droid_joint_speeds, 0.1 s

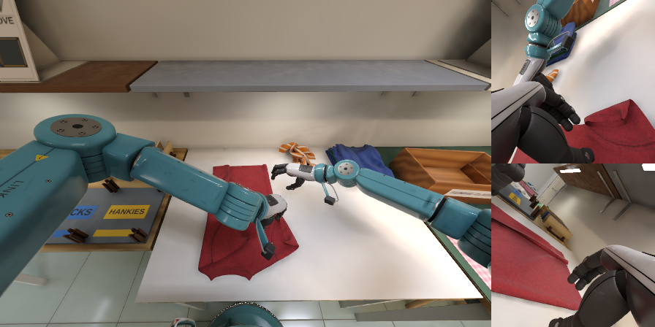R joints 60 48 -73 86 123 -26 -67, 549 -139 835, 20 39 -90, 42 80 44, 55, tips 15 12 124, 21 82 125, 4 82 126. L joints 96 12 -110 118 40 -60 76, 372 -73 877, 0 0 -100, -67 74 0, 37, tips 15 -21 124, 21 -73 125, 4 -73 125. Torso joints 282. Base. Head 0 46. Camera 159 0 1338, 70 0 -72, 0 -100 0

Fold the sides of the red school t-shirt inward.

[-0.01, -0.01, 0.00, -0.02, 0.00, 0.00, -0.01, 0.42, 0.000, 0.000, 0.000, 0.000, 0.000, 0.000, 0.000, 0.000, 0.000, -0.19, -0.37, -0.10, -0.32, -0.20, -0.03, 0.26, 0.61, 0.000, 0.000, 0.000, 0.000, 0.000, 0.000, 0.000, 0.000, 0.000, 0.005, 0.000, 0.000, 0.00, 0.00, 0.00]
